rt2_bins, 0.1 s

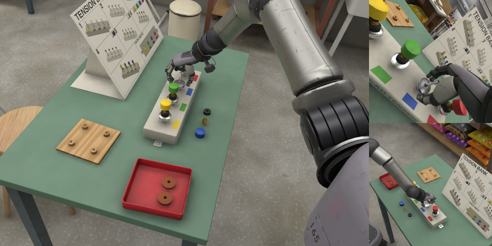R 273 -640 73, 0 0 -100, 94 -35 0, 42, tips 13 12 104, 20 66 106, 6 66 105, -8 34 54. Base. Camera 399 200 724, -13 -70 -70, -99 9 10

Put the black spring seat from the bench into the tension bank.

0 127 129 141 128 128 128 122 128 128 128 128 128 128 128 128 128 128 128 128 128 128 128
